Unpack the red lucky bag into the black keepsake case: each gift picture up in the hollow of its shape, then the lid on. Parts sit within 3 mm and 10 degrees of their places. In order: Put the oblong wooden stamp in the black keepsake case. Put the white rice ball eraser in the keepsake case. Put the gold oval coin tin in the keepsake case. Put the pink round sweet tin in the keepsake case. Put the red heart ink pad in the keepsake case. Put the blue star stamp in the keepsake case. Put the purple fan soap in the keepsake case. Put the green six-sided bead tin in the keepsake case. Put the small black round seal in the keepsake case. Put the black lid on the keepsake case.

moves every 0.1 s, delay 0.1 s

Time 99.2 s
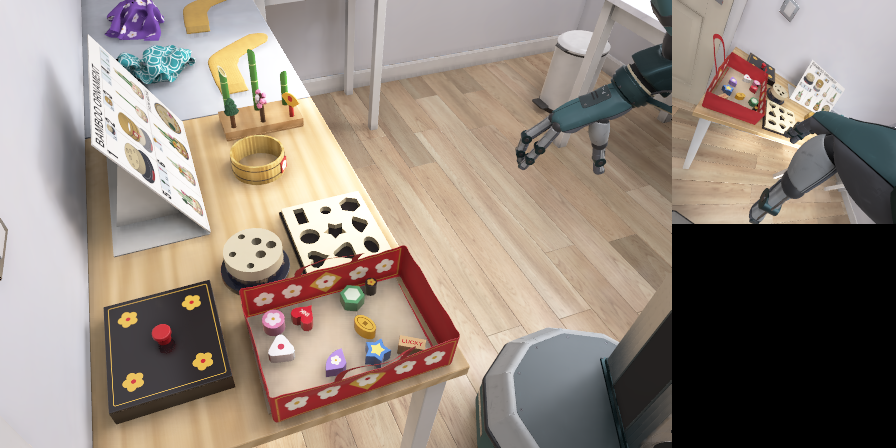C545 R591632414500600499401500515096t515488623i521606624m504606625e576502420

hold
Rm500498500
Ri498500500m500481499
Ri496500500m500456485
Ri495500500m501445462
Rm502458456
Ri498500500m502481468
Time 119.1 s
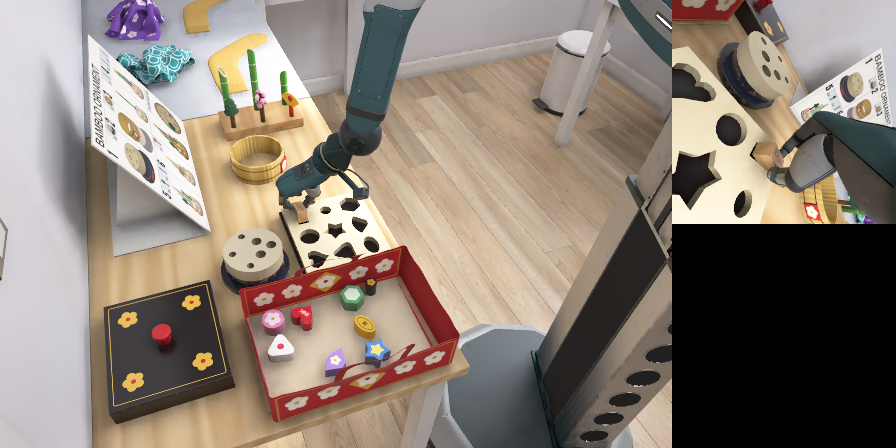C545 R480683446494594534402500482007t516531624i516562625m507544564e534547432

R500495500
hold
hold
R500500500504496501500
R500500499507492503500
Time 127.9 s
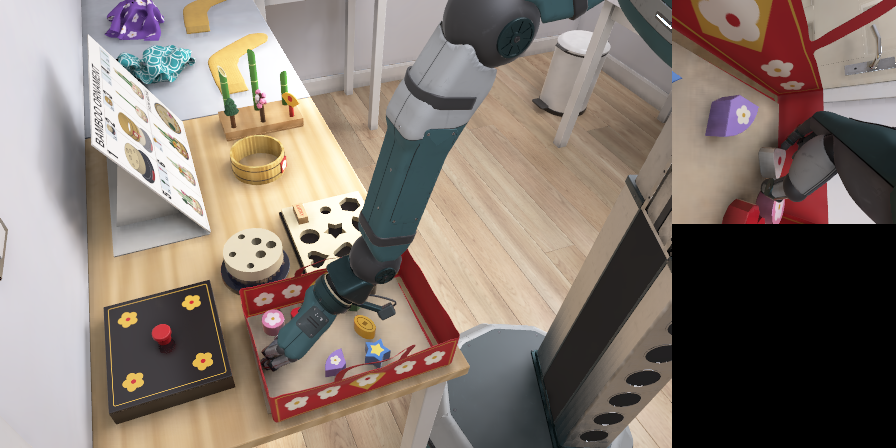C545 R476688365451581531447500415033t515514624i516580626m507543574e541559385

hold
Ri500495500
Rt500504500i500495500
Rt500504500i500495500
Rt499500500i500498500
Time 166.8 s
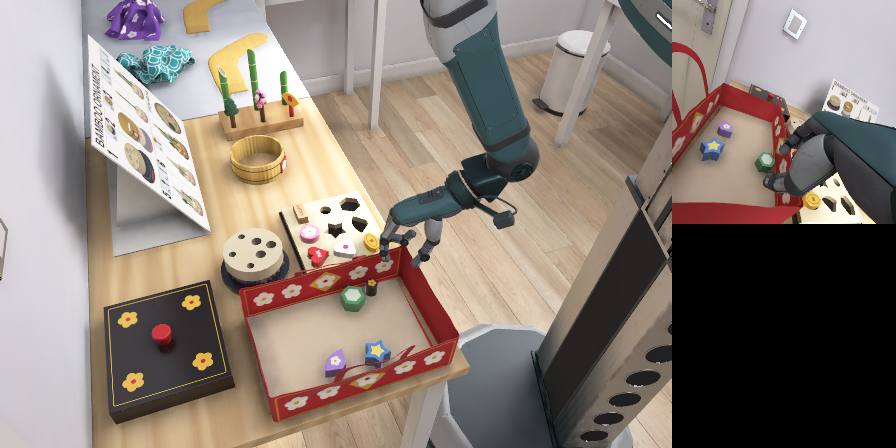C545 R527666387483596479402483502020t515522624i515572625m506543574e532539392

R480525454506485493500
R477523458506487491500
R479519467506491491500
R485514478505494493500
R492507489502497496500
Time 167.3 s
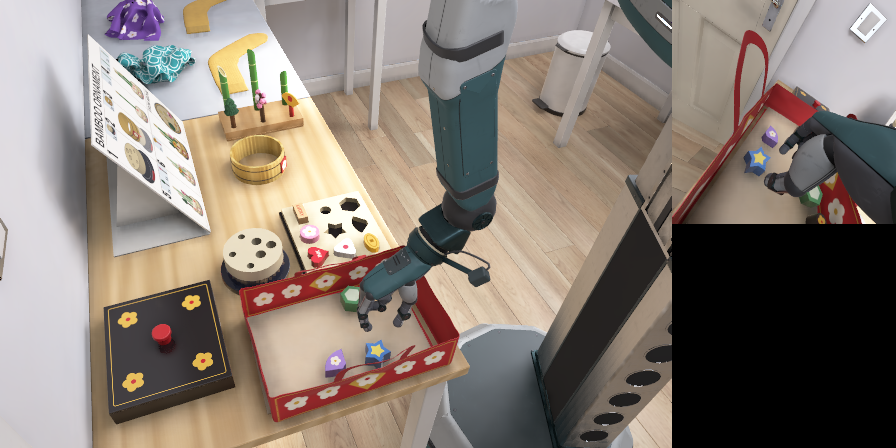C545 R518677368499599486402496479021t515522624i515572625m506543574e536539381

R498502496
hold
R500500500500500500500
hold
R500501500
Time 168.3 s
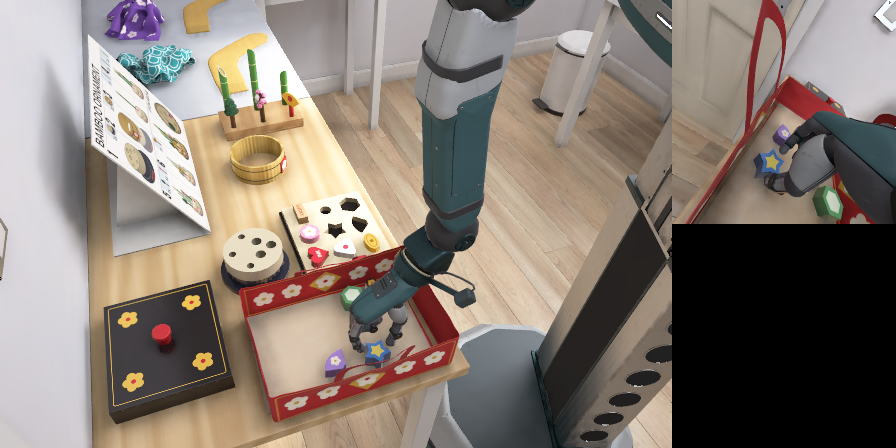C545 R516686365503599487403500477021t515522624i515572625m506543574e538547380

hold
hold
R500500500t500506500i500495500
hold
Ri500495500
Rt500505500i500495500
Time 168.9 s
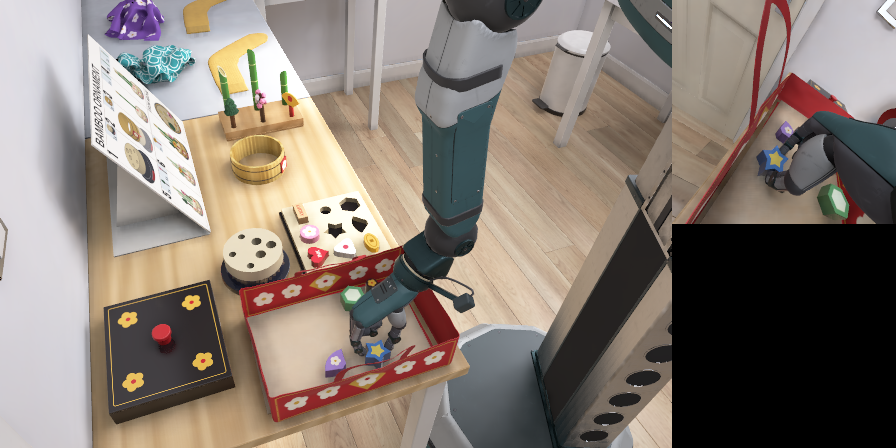C545 R516687365503599487403500477015t515526624i515568625m506543574e538547380

Rt500505500i500495500
Rt500502499i500497499
Rt501506498i501494498m500500497
Rt501507498i501493498
Rt501508498m500500497
Rm500500497
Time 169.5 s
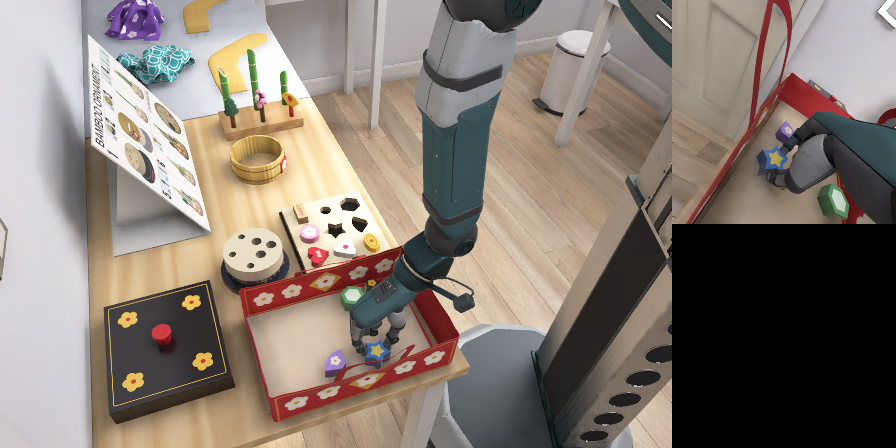C545 R516687365503599487403500477011t515528624i516566625m506543572e538547380

Rm500500497
Rm500500497
hold
R500498500i500493498m500500497
R501488501499501501500
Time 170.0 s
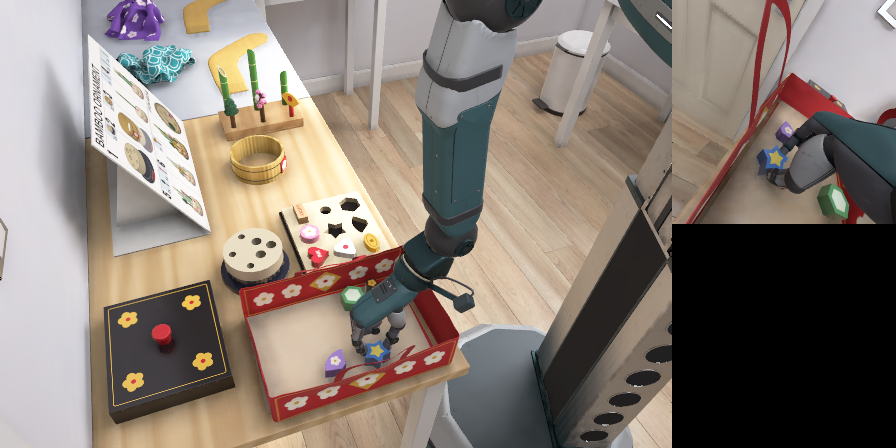C545 R516687365503599487403500477011t515529624i516566625m506543568e538547380

R503476503498502503500
R509467512495505506500m500501498
R516463521492508509500
R521466532492511510500
R522473540493513509500
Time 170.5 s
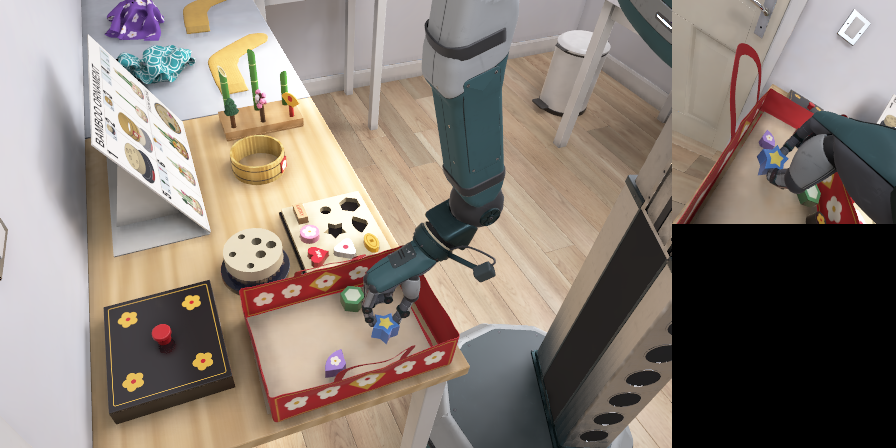C545 R521672370491597479402488486011t515529624i515566625m506544565e535539381

R519479546495515506500
R513483550497516504500
R502485552498517503500
R493488552499518502500
R482492550500517501500
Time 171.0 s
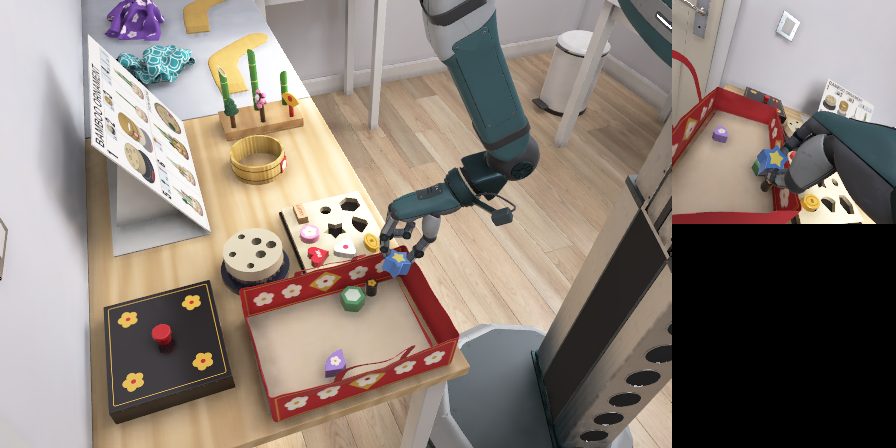C545 R526661395476594477403479516011t515529624i515566625m506544565e530538400

R475497548501515500500
R470503546502512498500
R469509544502510496500t499507499i501493499m500501499
R468516542502508494500
R470522539502506492500
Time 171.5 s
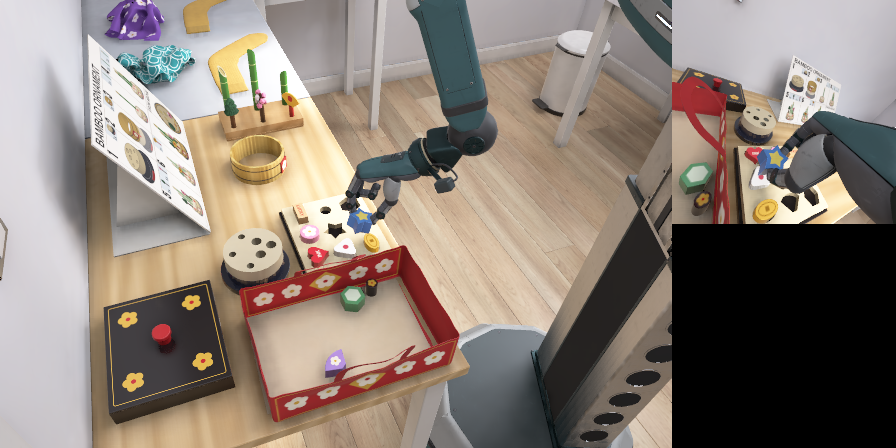C545 R511663419475595484409482537012t515529624i515566625m506545564e529533421

R475529533502503490500
R480532527502501489500
R487529518501500489500
R494522510501499492500
R498512504501499496500
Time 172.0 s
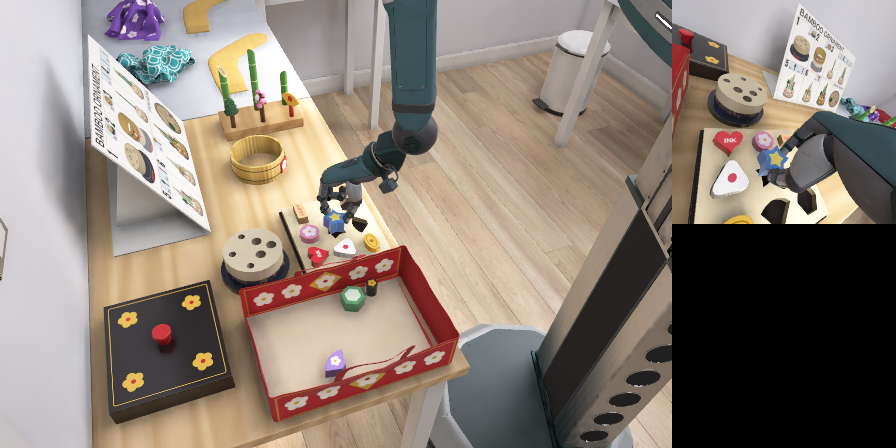C545 R500678432492599487408498540012t514529624i515566626m506545564e532538431

R500503502
hold
hold
R501503500498502500500
R501506500497504501500
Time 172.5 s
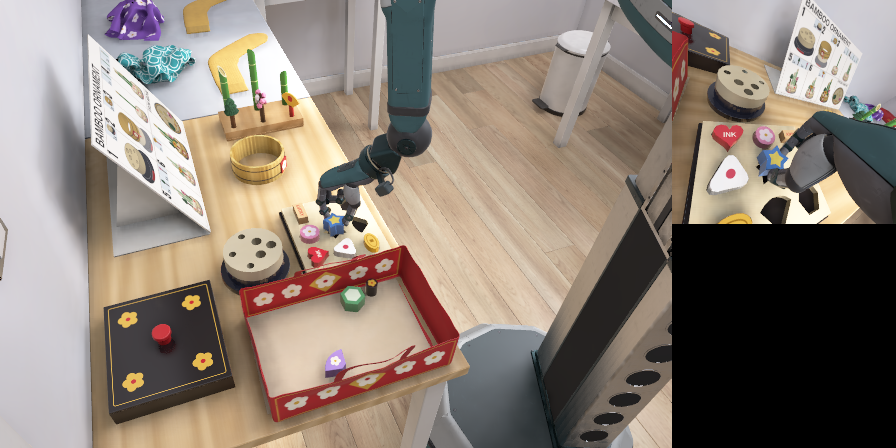C545 R500680433494599487409500541012t514529624i515566626m506545564e532541431

R500505500501498499500
R499501499506491497500
R498500499509487497500
R498500498510485497500
R498500498510485497500
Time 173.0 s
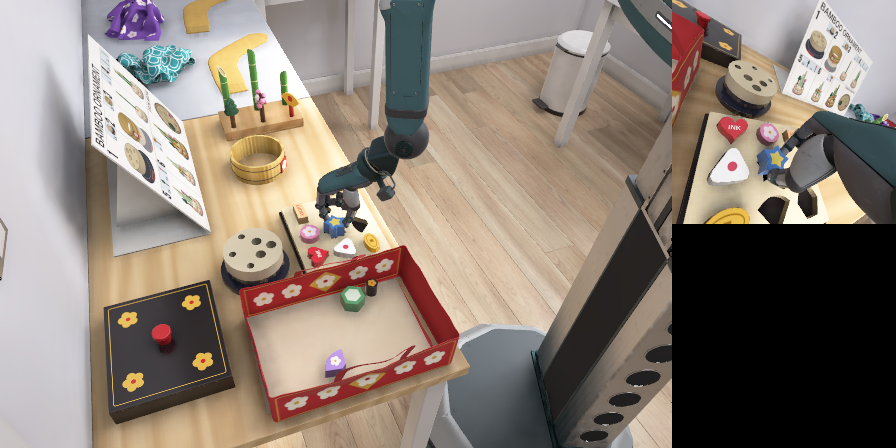C545 R500682433499600497403500526012t514529625i515566626m506545564e532541430

R499501498510485498500t501507498
R499501498511485499500
R500501498511485499500
R500501498511485499500
R500501498510486500500
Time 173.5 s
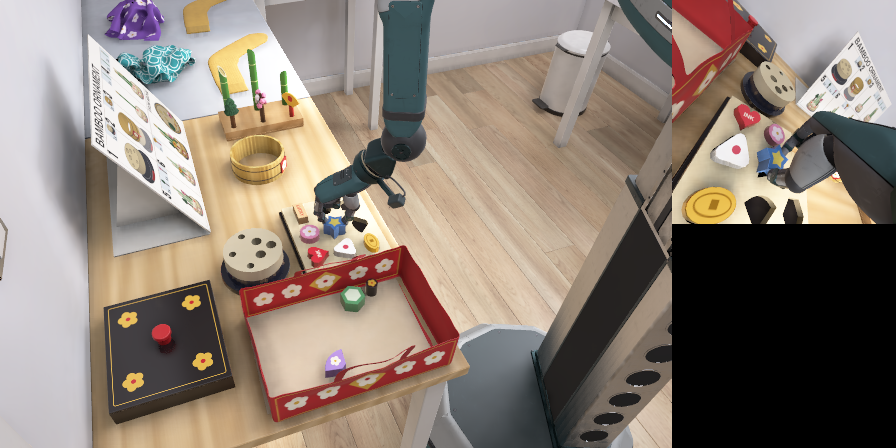C545 R500682433499599516400500498012t515529624i515566626m506545564e531541428

R500501498509488500500
R500501498507491500500
R500501499504495500500
R500500500
R500498501499502500500
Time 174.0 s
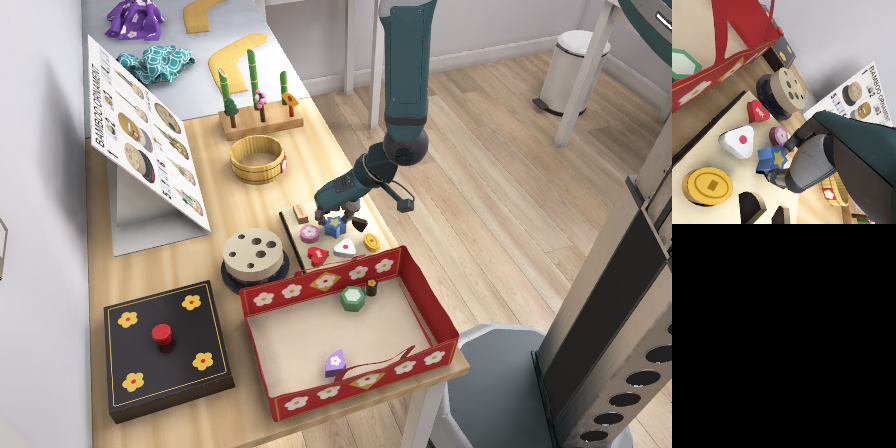C545 R500682432496596526401500484012t515529624i515566626m506545564e531542427

R500496502497504500500
R500496503496506500500
R500498504495508500500
R500499504495508499500
R500499503496506499500
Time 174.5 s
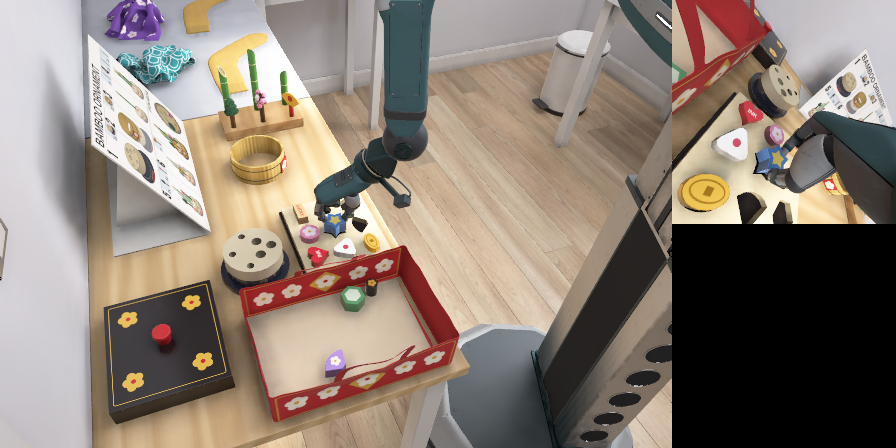C545 R500680434499598519400500495012t515529624i515566626m506545564e531540428

R500499502498504500500
hold
hold
R500502500500499500500
R500505499501499500500
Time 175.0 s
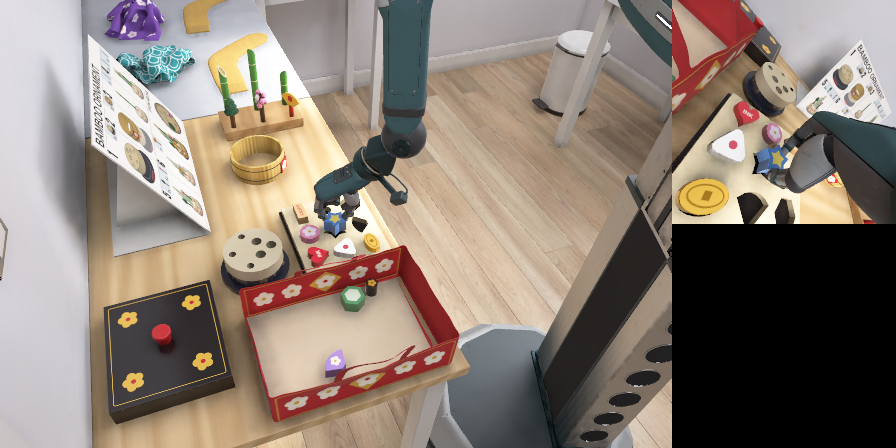C545 R500680434499599517400500498012t515529624i515566626m506545564e531540429

R500507499
R500507500
R501507501
R501506502t500505499i501494498
R500504501t500502500i500498500
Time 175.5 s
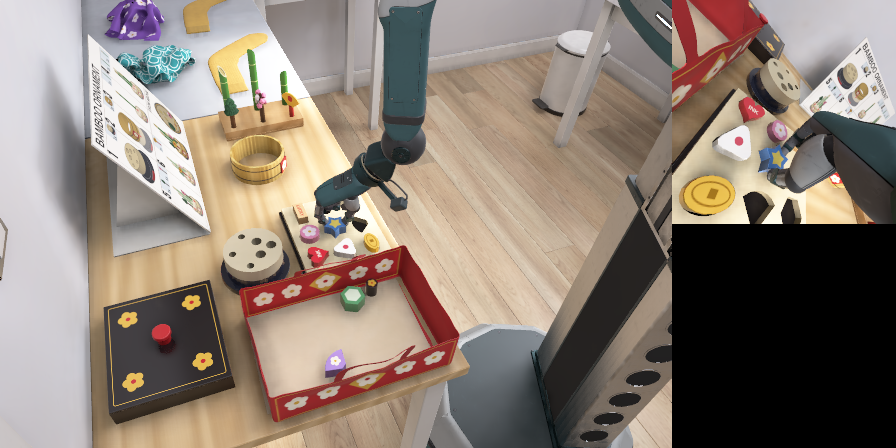C545 R500684434499598518400500498012t515529624i515566626m506545564e532543429

Rt500499500i500501500
Rt500497500i500503500
Rt500495500i500505500
Rt500494500i500506500m500499505
Rt501496500i500503500m500500506
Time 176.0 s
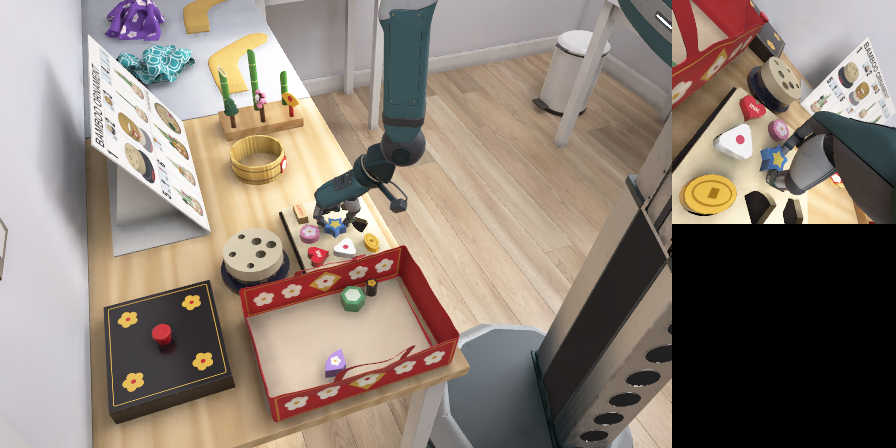C545 R500685434499598518400500498019t514524624i515571626m506545565e532544429

Rm500500506
Ri500499500m500500505
Rm500499504
Rm500499504
Rm500500502
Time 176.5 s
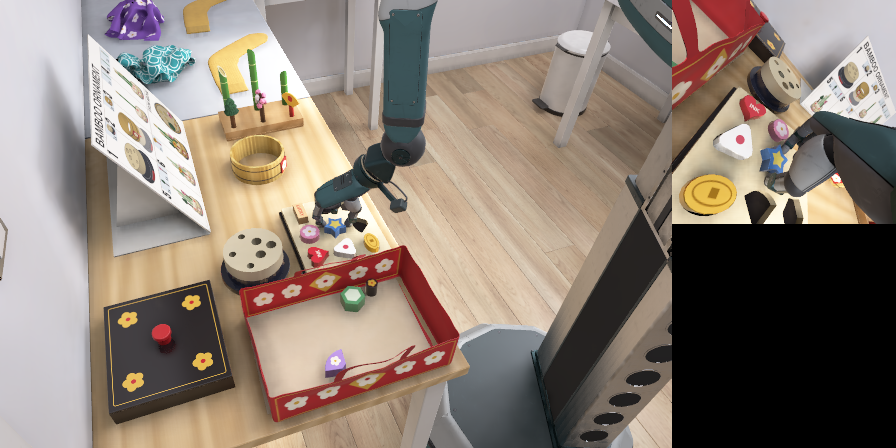C545 R500685434499598518400500498021t515522624i515572626m506544573e532544429

Rm500500501
R500498500
R501488500500500502500
R502476498501500504500t500498500i500502500
R505465492502498509500
R509459484502497514500
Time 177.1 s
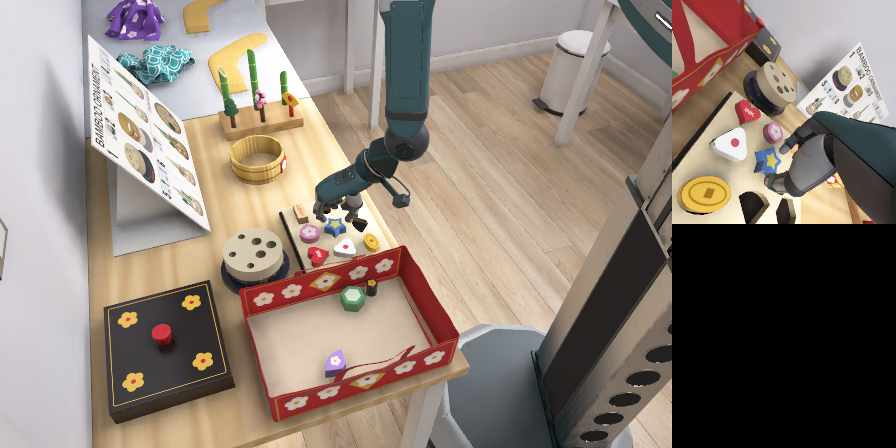C545 R500677434495598518400495497022t515521624i515573626m506544574e531537428

R513462471501495516500
R515469460499493514500
R514474454496492511500
R512476451494492509500
R508475451493493506500
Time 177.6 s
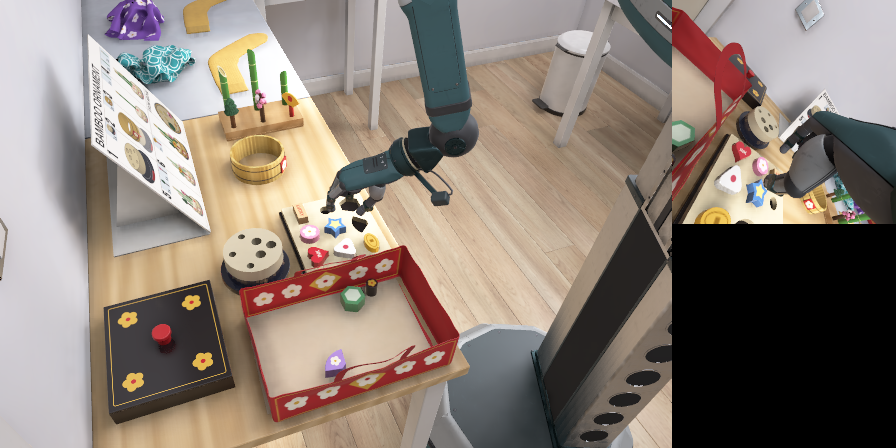C545 R506659415470594514405472488024t515520624i515574626m506544574e529531414

R505473451491493504500
R502472451489494502500
R500471452488495500500
R497471452487496499500
R495474452486497498500
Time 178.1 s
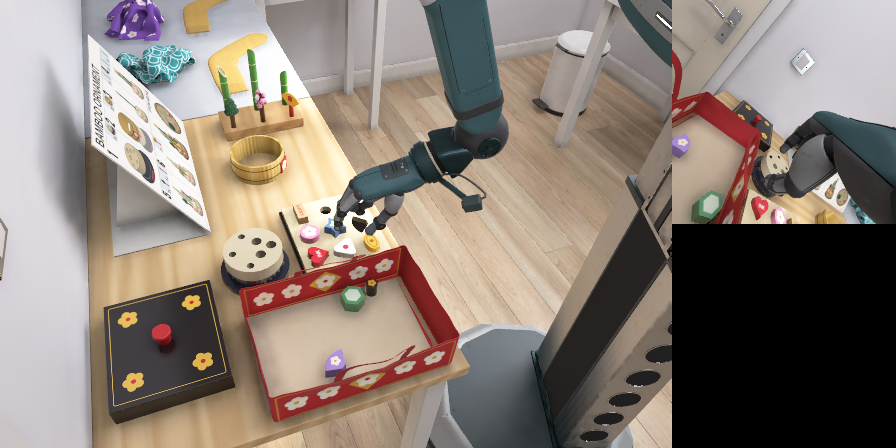C545 R508646392465594497408465484024t515520624i515574626m506544574e529521399

R491483451485499497500
R489495451484500496500
R489516459484502495500
R491533470484505494500
R493541482484508494500
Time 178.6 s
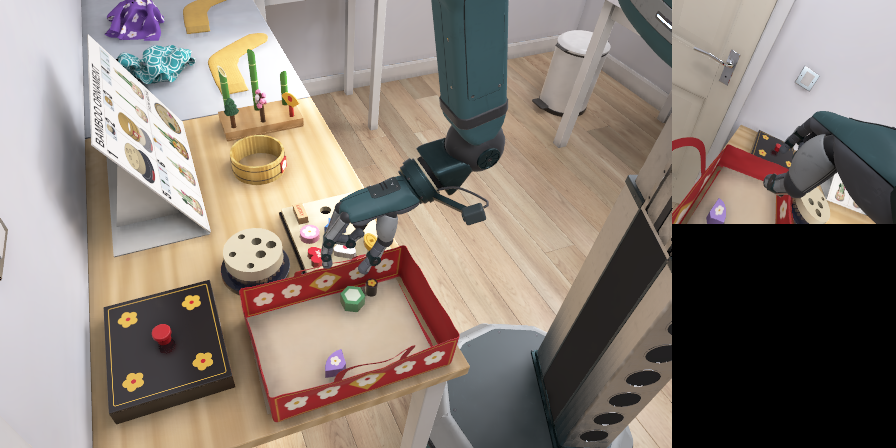C545 R503641367471591471406467492024t515520624i515574626m506544574e533516384

R496542490484509494500
R498541495485510494500
R498539498486510494500
R499535500486510493500
R499532501487510493500
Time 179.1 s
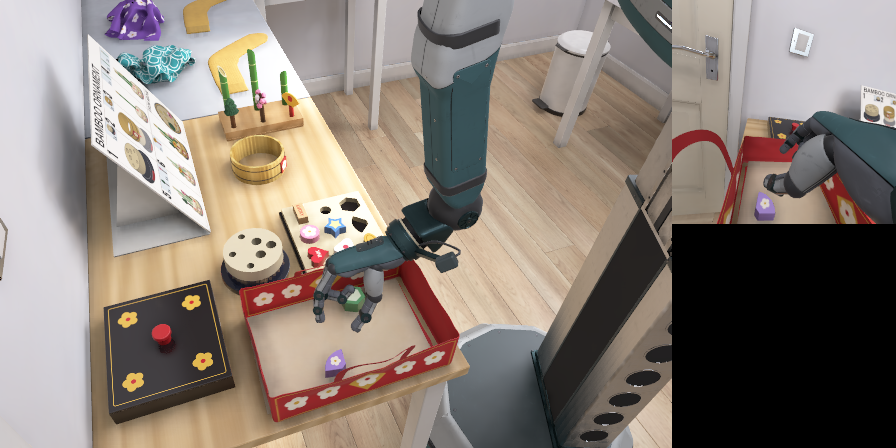C545 R501663360475583450403480516024t515520624i515574626m506544574e535538382

R500530502487510494500
R500529503487510495500
R500525503489509495500
R500519502491507496500
R500510501
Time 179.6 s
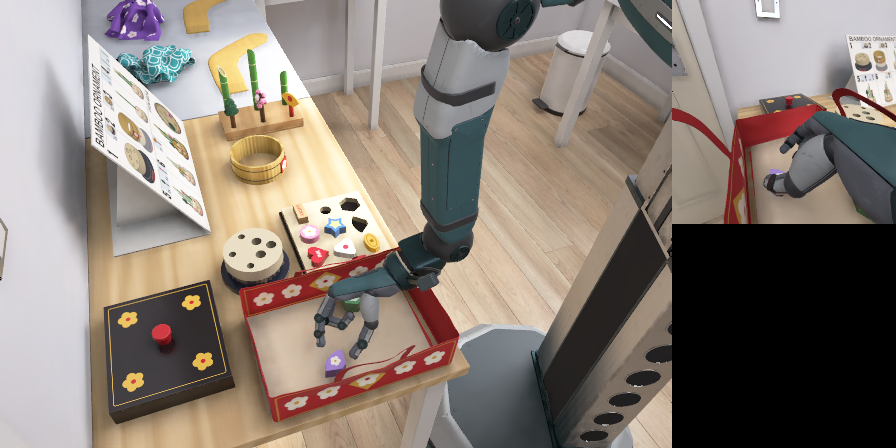C545 R501678359473572436407497536024t515520624i515574626m506544574e539555384

R500504501499501500500
hold
hold
R499509501499501501500
R499517500497502501500
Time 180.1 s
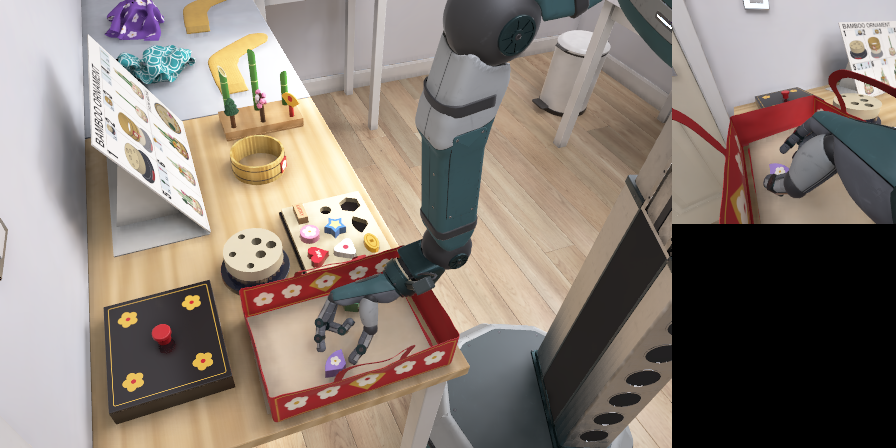C545 R501681359472570434408500539024t515520624i515574626m506544574e540558384

R500518500
R500513500
R500507501500500501500
hold
R500500501
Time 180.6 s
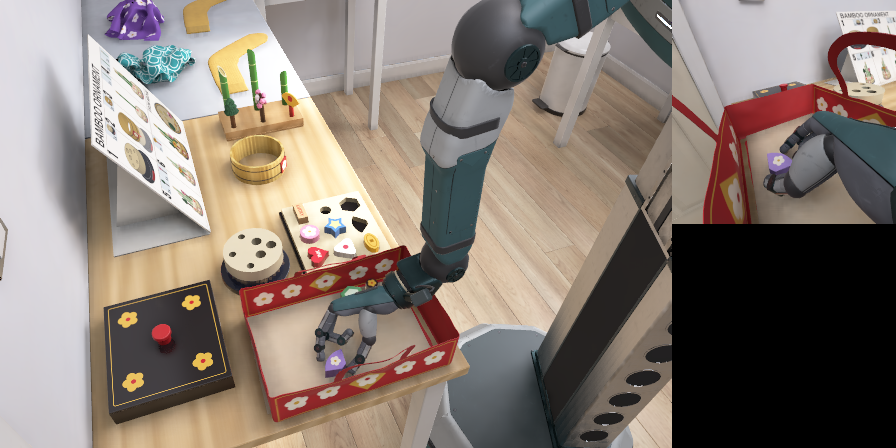C545 R501688359470567432408500540024t515520624i515574626m506544574e544567386

Rt500506500i500494500
hold
Ri500493500
Rt500505500i500493500
Rt500501500i500497499
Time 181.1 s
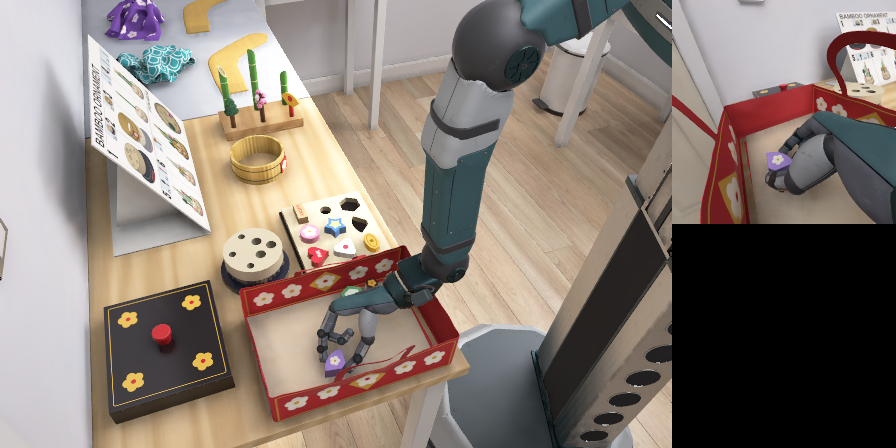C545 R501688360470567432408500540016t515525625i515568626m506544574e544567386

Rt501505499i501494498m500500499
Rt501508498i501492498m500500497
Ri501493498
Rt500508498i501492498m500500497
Rm500500497
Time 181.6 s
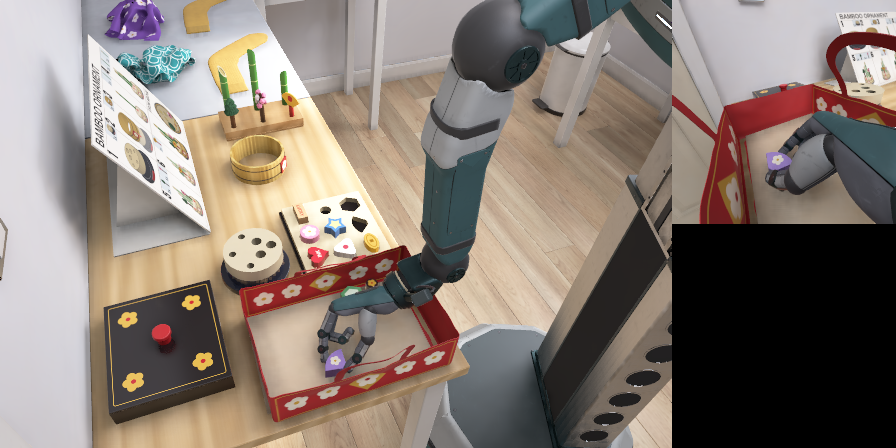C545 R501688360470567432408500540014t515526624i515567625m506544571e544567386

Rm500500497
R500498500m500500497
R503490501501499500500
R508481502502499500500m500500497
R519478506503498499500
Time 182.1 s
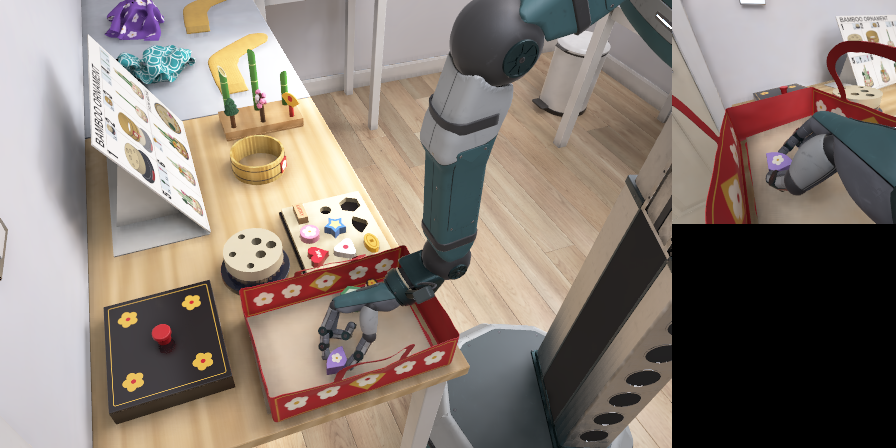C545 R502684360471568433408499539014t515526624i515567625m507544567e542563385

R529479511505497499500
R537478517506497499500m500501498
R540476522505499499500
R539475528504501500500
R536475532504503500500
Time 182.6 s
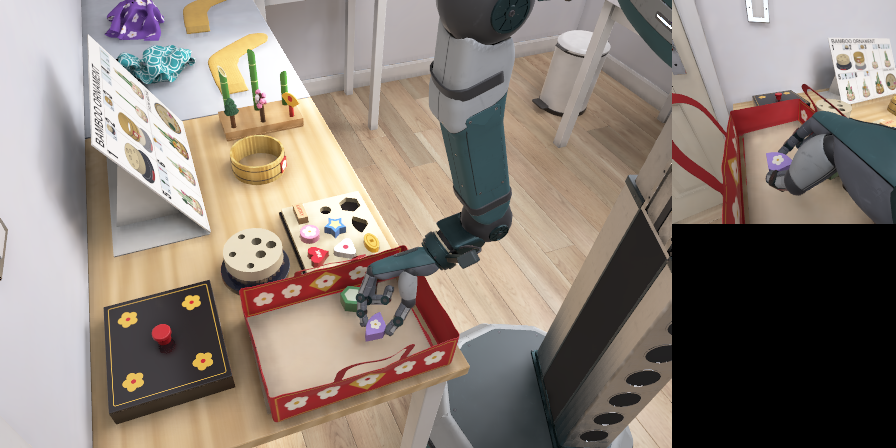C545 R519673369473574439407497537015t515526624i515567625m507545564e538553385

R528476538503507499500
R521478544502510499500
R513482548501514500500
R505487551500516500500
R496494552500518500500
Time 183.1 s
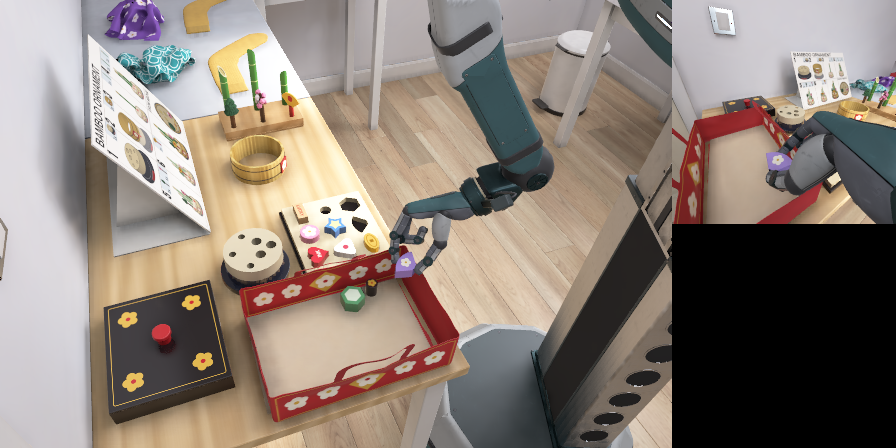C545 R530661392464577447415496553015t515526624i515567625m507545564e532547399

R490500553499519501500
R485507552498518502500
R482512551498518502500
R480518549497517502500
R480524545497515503500
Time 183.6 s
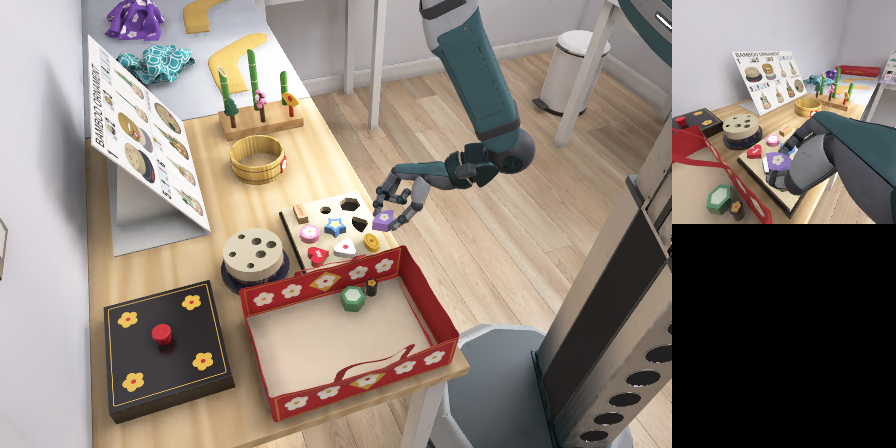C545 R522664419447574459437497577015t515526624i515567625m507545564e532547424

R483530539496513503500
R486533532496511504500
R491530522497508503500
R496523513498505502500
R499513506
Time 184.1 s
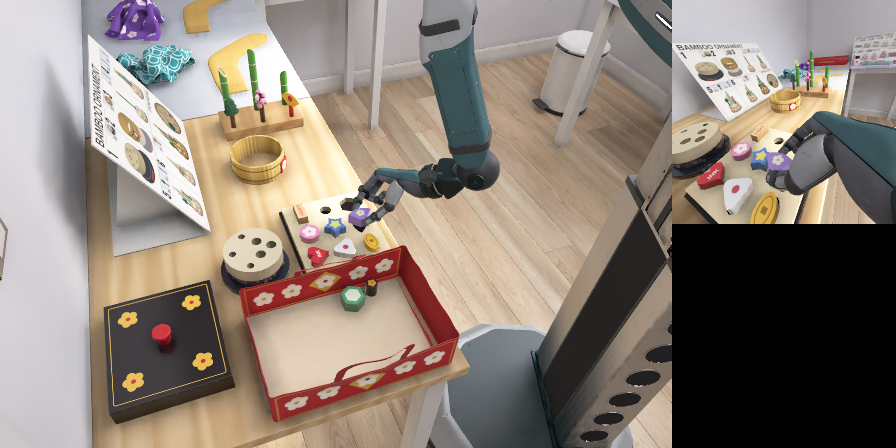C545 R513680435435568466454500589015t515526624i515567625m507545564e541562436

hold
R501500501500500500500
hold
R501501500t502508499
R500504500
R500506500
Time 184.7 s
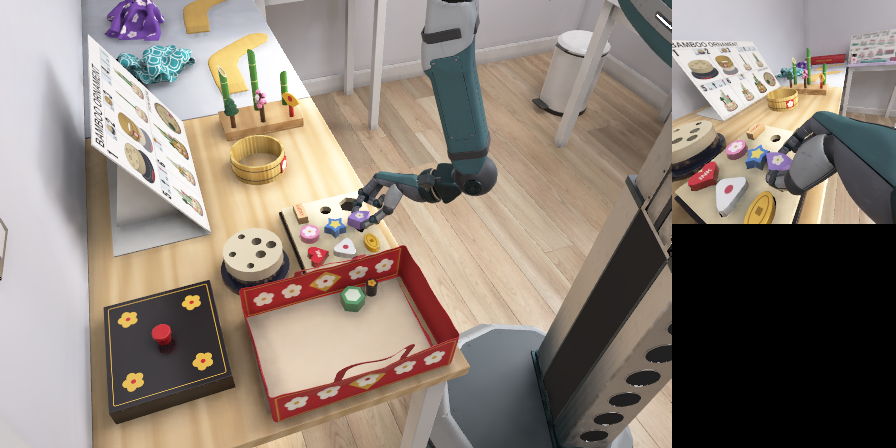C545 R513682436434567466454500589015t516526625i515567625m507545564e542564436

R499504500501499497500
R499500500503497494500
R498498500506494490500
R498498500508492488500
R498499500508490487500
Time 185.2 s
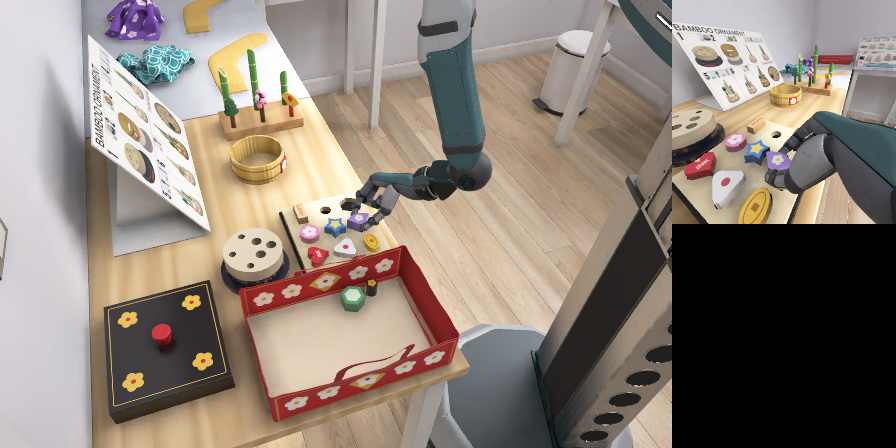C545 R513683436446578467447499585015t516526625i515566625m507545564e539558436

R497499499508490487500
R497499499508489488500t499508498i501493499
R498499499509488489500
R498499499509487490500
R498499499509487491500
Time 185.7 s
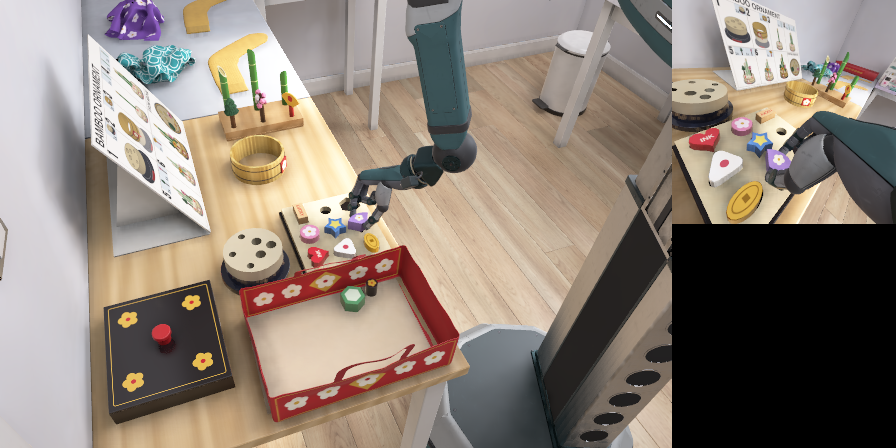C545 R513683436470591472430499572015t516526624i515567626m507545564e536549437

R498499499509487491500
R498500499509487492500
R498500499509487493500
R498500498509486493500
R499500498509486494500
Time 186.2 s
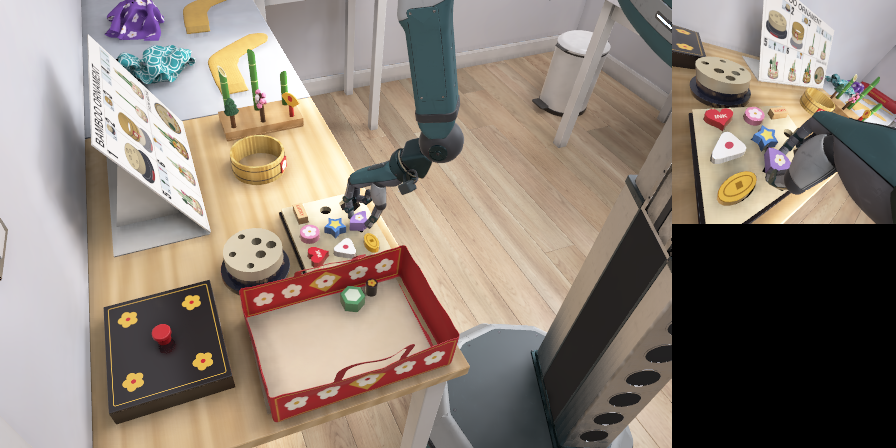C545 R513683436489598483415500552015t516527624i515567626m507545564e534544436

R499500499509486495500
R499500498509485495500
R499500498510485496500
R500501498510485497500
R500501498509486497500
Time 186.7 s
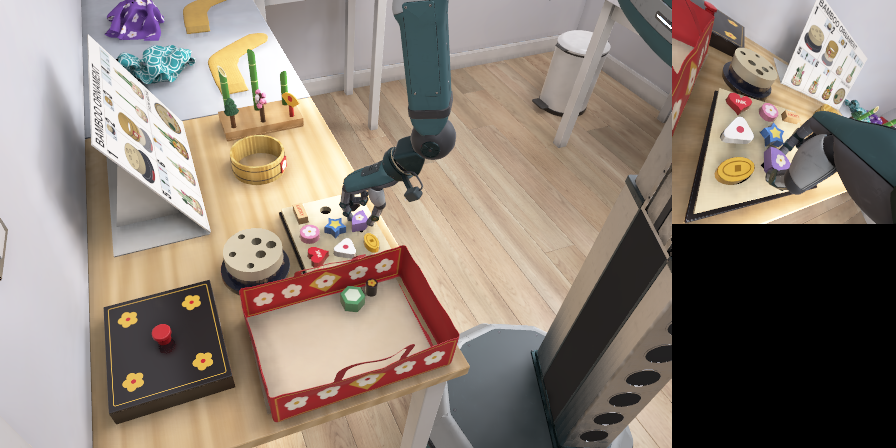C545 R513683435499600500404499527015t516527624i515567626m507545564e533542434

R500500498509486498500
R500501498510485498500
R500501498510485499500
R500501498510486500500
R501501499511486500500
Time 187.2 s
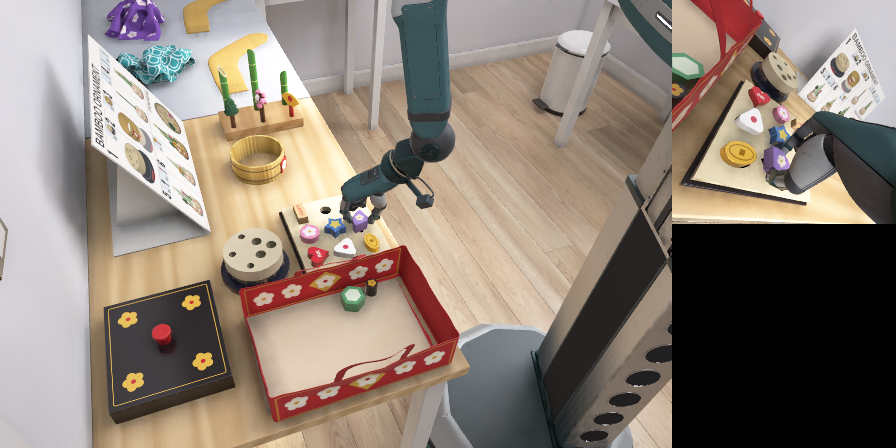C545 R513683435499598518400499500014t516527624i515567626m507545564e533543431

R501501499511486500500
R501501498511486501500
R501501498511486502500
R502501498512487503500
R502502499512487503500
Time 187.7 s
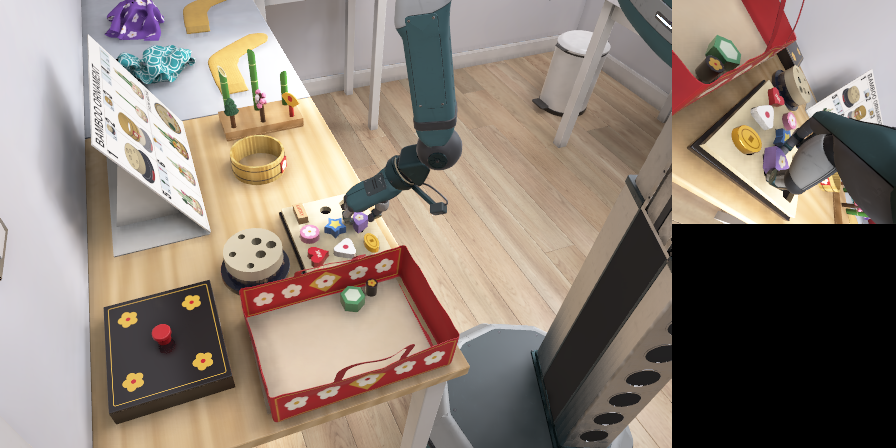C545 R513683435491593535403500477014t515527624i515567626m507545564e533545430

R502502499512487504500
R502502499512488505500
R502502499512489505500
R502502499512489506500
R501502499511491506500
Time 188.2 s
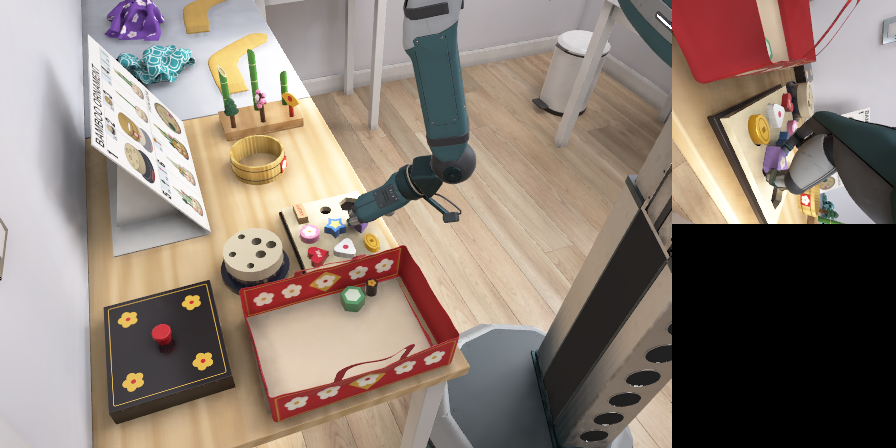C545 R513683435472580553411500454014t515527624i515567626m507545564e534552427

R501501499508494504500
R501501500504497502500
hold
R500497502498501499500
R499495503496504498500
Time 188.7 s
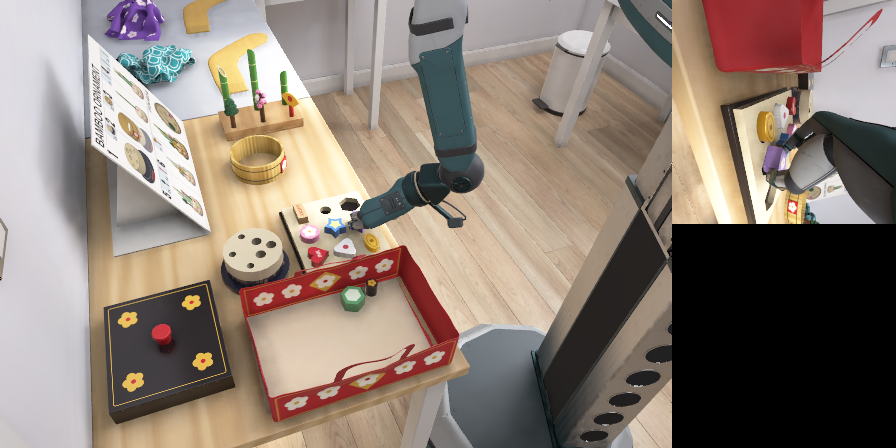C545 R513683435467576556414500449014t515527624i515567626m507545564e535554426

R498495504495505497500
R499497504494505497500
R499498503496504498500
hold
hold
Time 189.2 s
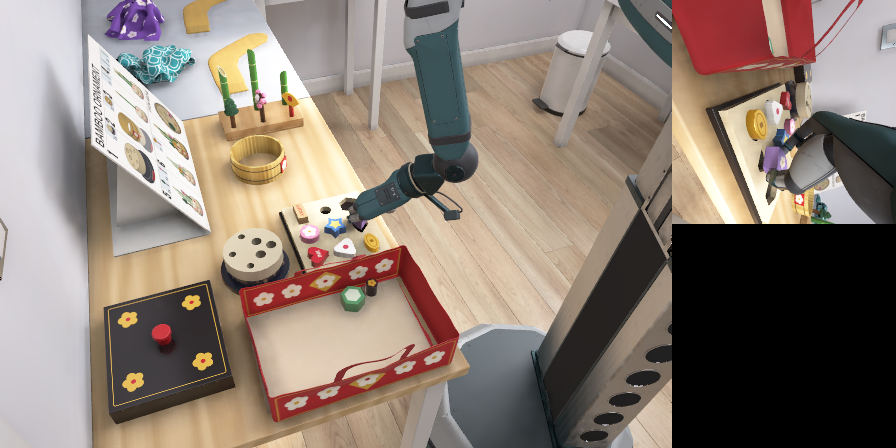C545 R513682436474581553411500455014t515527624i515567626m507545564e534550428

hold
R500503500
R500506500499501500500
R500508500
R500507500t500505499i500493499
Rt500502500i500498500
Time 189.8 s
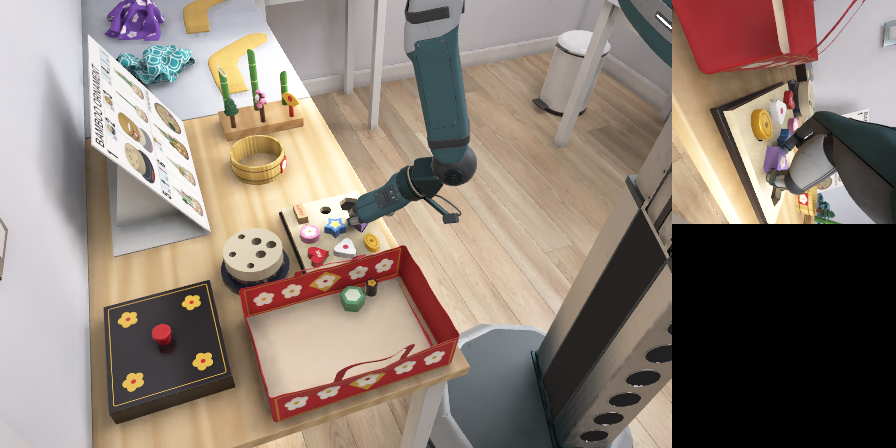C545 R513684436474581552410499456014t515527624i515567626m507545564e535552428

Rt500499500i500501500
R500500501t500497500i500503500
Rt500495500i500505500
Rt500494500i500506499m500499505
Rt500496500i500503499m500500506
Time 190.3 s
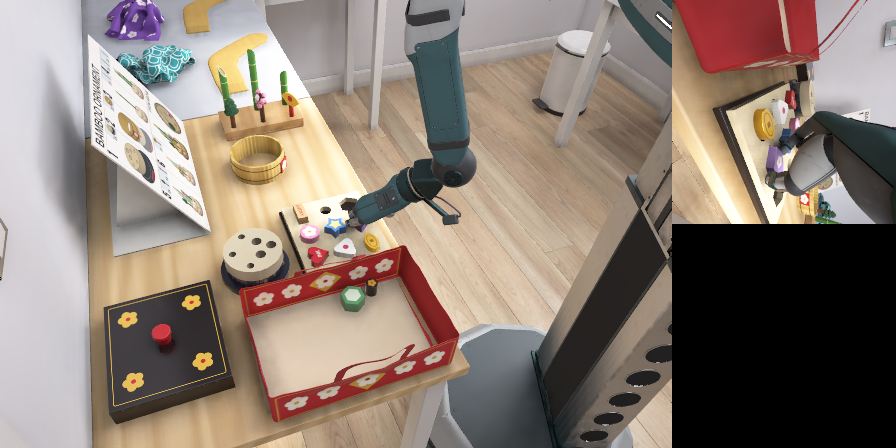C545 R513685437474581552410499456022t515522624i515573626m507545565e535553428

Rm500500506
Rm500500506
hold
hold
hold
Rm500500501
